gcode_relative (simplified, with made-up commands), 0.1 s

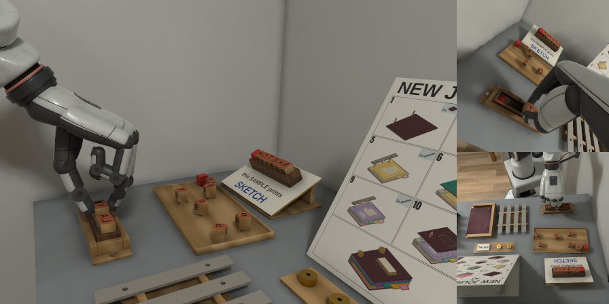R 485 56 62, -1 1 -100, 94 -35 -1, 7, tips 21 44 176, 23 81 178, 10 64 89, -14 61 79, -31 59 72. Base. Camera 223 -442 295, 72 64 -27, 66 -75 2

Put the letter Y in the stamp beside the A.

G91 G1 X0.1 Y-1.3 Z-1.0 A0.0 B0.0 C0.0 S0.0
